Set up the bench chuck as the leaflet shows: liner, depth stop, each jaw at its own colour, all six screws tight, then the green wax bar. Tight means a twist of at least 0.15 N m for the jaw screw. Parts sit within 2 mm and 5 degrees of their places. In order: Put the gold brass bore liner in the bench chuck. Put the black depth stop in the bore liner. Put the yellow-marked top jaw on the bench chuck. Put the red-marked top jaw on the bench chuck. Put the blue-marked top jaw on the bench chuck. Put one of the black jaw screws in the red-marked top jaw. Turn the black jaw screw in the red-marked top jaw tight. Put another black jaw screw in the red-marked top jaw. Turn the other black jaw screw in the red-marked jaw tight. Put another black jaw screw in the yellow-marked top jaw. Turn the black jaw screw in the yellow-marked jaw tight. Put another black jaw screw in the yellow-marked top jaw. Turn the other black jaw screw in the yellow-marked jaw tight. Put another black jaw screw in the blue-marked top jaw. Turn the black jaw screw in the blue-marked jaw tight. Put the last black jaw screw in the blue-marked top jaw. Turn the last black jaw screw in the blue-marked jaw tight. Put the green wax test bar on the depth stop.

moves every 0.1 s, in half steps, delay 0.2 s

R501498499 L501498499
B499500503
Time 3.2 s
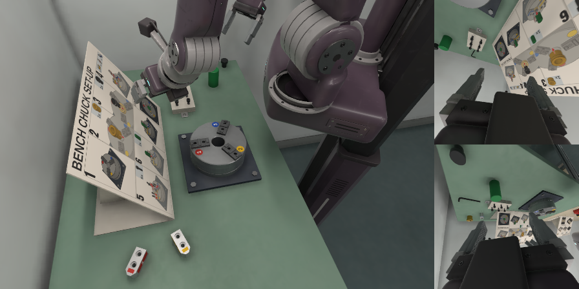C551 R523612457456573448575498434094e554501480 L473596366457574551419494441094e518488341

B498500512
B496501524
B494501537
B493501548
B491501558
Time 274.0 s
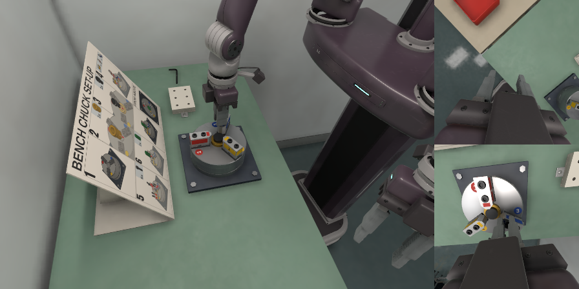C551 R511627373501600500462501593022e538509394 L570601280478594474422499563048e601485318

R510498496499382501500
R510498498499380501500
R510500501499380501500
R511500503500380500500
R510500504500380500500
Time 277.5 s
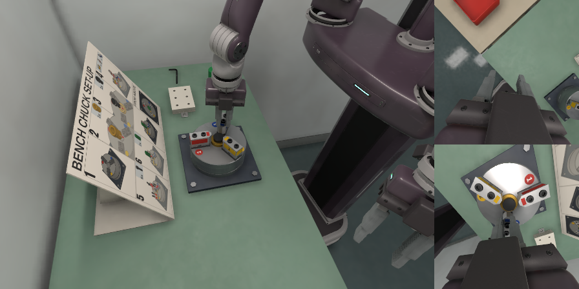C551 R513627371501600501400501490015e539509392 L570601280478594474422499563048e601485318

R506498506499430501500
R503498503499474501500
hold
hold
R499498501499534499484
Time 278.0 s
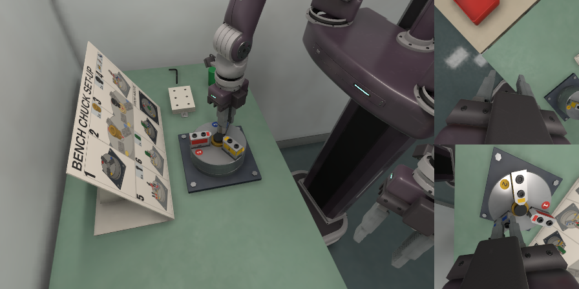C551 R515628372500600500427500431015e540508392 L570601280478594474422499563048e601485318

R497498500499570499500
R493498499500596500500
R492500500501614499500
R490500502500620500500
R492500503500620500500
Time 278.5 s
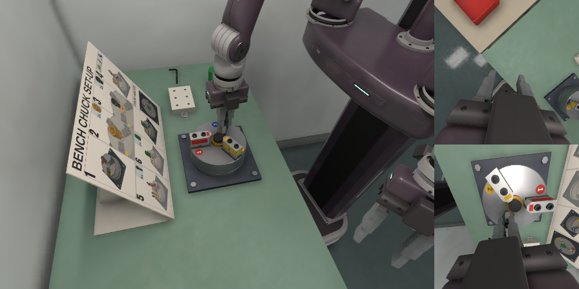C551 R514628371501600500402501479010e539509392 L570601280478594474422499563048e601485318

R492498506500622500500
R493498507500622500500
R494498509500620500500
R496498510500614500500
R499498507500572500500
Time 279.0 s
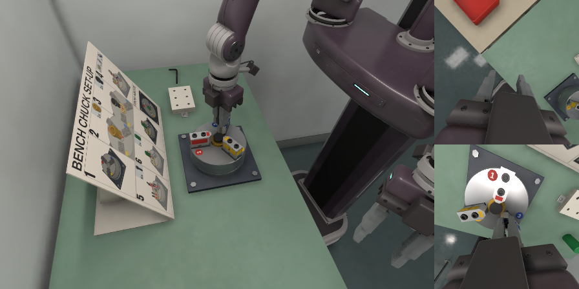C551 R511628372501600500439501579010e538509393 L570601280478594474422499563048e601485318

R499498504500526500500
hold
hold
R501498499501466501515
R503496497501430501505
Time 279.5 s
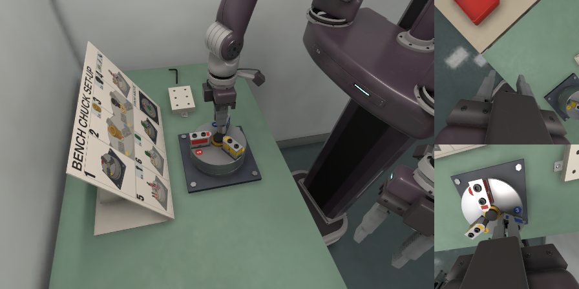C551 R511628373501600500478501598010e537509394 L570601280478594474422499563048e601485318

R504496496499402501500
R507498496499386501500
R511498497500380500500
R511498497500380500500
R511500500500380500500
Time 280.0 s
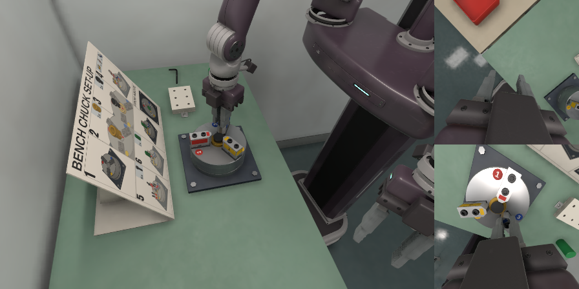C551 R512627371501600500416501554015e538509393 L570601280478594474422499563048e601485318

R511500503499380501500
R510500504499380501500
R509500506500388500500
R504500504500430500500
R503498503500474500500
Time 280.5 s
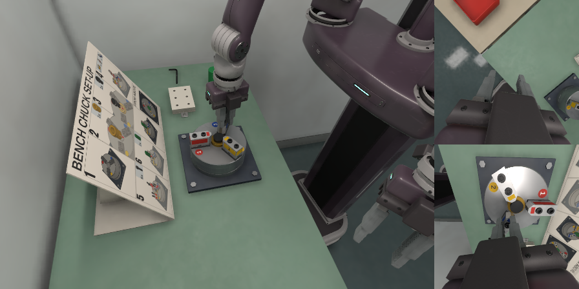C551 R514628372501600500419501441015e540509392 L570601280478594474422499563048e601485318

hold
hold
R497498500499534501484
R496498499499570501500
R493498499500596500500
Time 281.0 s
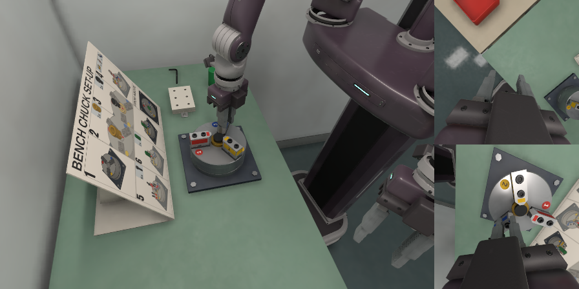C551 R514628372501600500421501439011e540509392 L570601280478594474422499563048e601485318

R492498500500612500500
R490498502500618500500
R490498504500622500500
R492498506500622500500
R493498507500622500500
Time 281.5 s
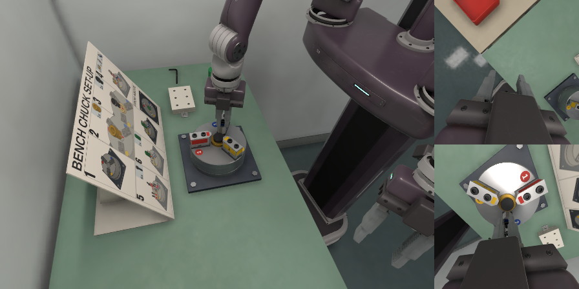C551 R512628371501600500406501535010e538509392 L570601280478594474422499563048e601485318

R494498509500620500500
R496498510500610500500
R499498507500570500500
R499498504500526500500
hold
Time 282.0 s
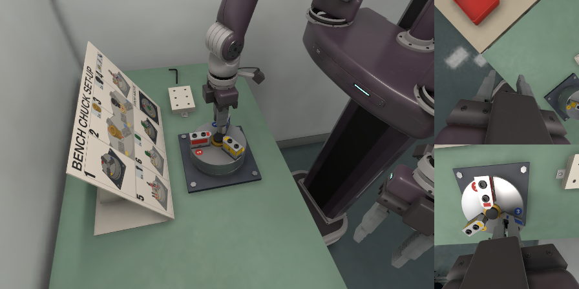C551 R511628373501600500473500596010e538509393 L570601280478594474422499563048e601485318

hold
R501498499501466501514
R503496497500430503505
R504496496499402501500
R507498496500386500500
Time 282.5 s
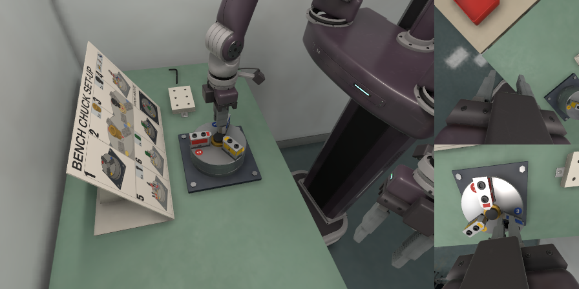C551 R511628372501600500463500593024e538509393 L570601280478594474422499563048e601485318

R510498496500380500500
R511498497500380500500
R511498500500380500500
R511500503499380501500
R511500506499378501500
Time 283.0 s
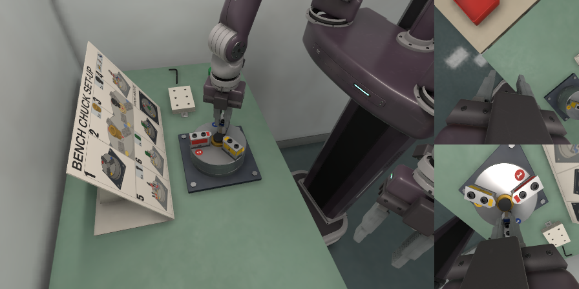C551 R513627371501600500400501502015e539509392 L570601280478594474422499563048e601485318

R509500506500386500500
R504500504500428500500
hold
R501498501499496501500
hold
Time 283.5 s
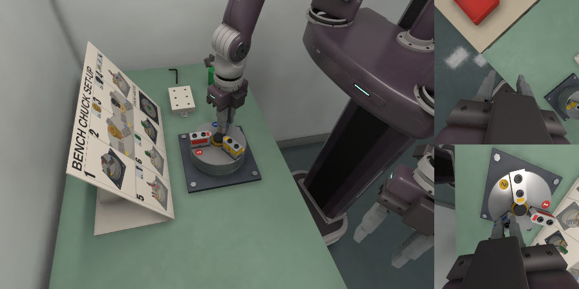C551 R514628372501600500427501432015e539509392 L570601280478594474422499563048e601485318

hold
R499498501500534500484
R497498500501570499500
R493498499500598500500
R492498500500612500500
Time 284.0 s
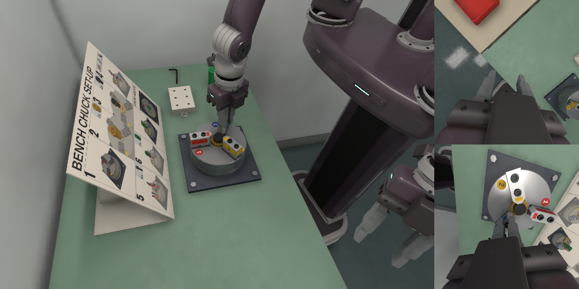C551 R514628372501600500416501445011e540509393 L570601280478594474422499563048e601485318

R490498502500618500500
R492498503500618500500
R492498506500620500500
R493498507500620500500
R494498509501620501500
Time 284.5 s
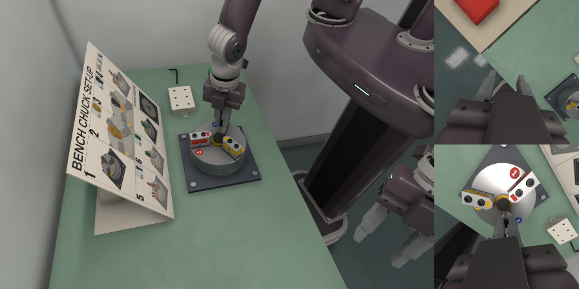C551 R512628371501600500411501545010e538509392 L570601280478594474422499563048e601485318

R496498510501614501500
R499498507500570500500
R499498504
R500498503500504500500
hold
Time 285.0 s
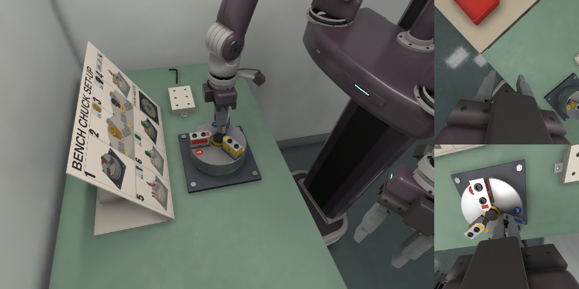C551 R511628373501600500478500597010e538509393 L570601280478594474422499563048e601485318

hold
R500498500499466501515
R503496497499430501505
R504496496500404500500
R507498496501388501500
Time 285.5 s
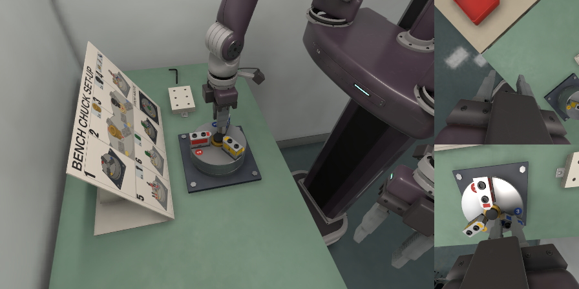C551 R511628372501600500455501589018e538509393 L570601280478594474422499563048e601485318

R510498496501380501500
R511498497500380500500
R511498500500380500500
R511500503500378500500
R511500506500380500500
